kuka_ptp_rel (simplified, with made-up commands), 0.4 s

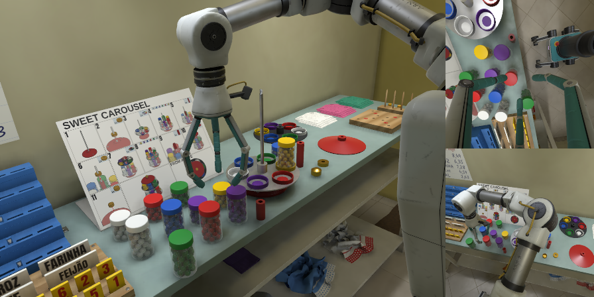R joints 122 19 -110 99 -66 77 114, 459 43 178, 0 0 -100, -75 66 0, 66, tips 0 -39 200, 34 19 199, -34 20 199. Torso joints 287. Base. Camera -36 434 527, 70 -58 -41, -66 -75 -6

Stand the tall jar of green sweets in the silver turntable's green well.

PTP_REL {A1 -4.80, A2 -11.35, A3 -0.08, A4 -8.33, A5 -1.43, A6 -2.35, A7 -5.73}
GRIP(65.4)
